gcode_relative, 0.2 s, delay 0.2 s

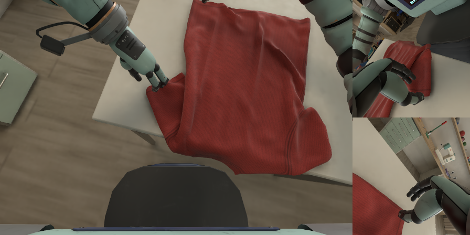R 646 -52 64, 20 -5 -98, 40 92 4, 31, tips 12 17 104, 18 61 105, 3 61 105. L 408 65 53, 0 0 -100, 48 88 0, 31, tips 12 -17 104, 18 -61 106, 3 -62 105. Base. Head 0 54. Camera 238 0 371, 27 0 -96, 0 -100 0

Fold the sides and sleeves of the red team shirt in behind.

T1 G91 G1 X4.4 Y1.4 Z-13.4 A0.0 B0.0 C0.0 S31.5
T2 G91 G1 X0.3 Y-0.9 Z-9.3 A0.0 B0.0 C0.0 S31.8
